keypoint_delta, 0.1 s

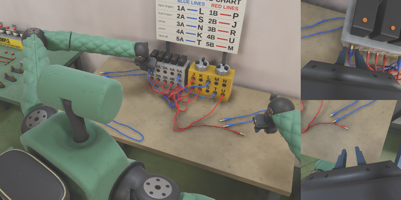R 425 897 856, -1 91 42, 100 0 3, 27. L -35 958 1395, 20 87 45, 91 0 -40, 26. Base. Camera 1076, -2 65 76, 100 3 0

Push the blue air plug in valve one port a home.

R500500500 L500500500496500502505500499 B500500500
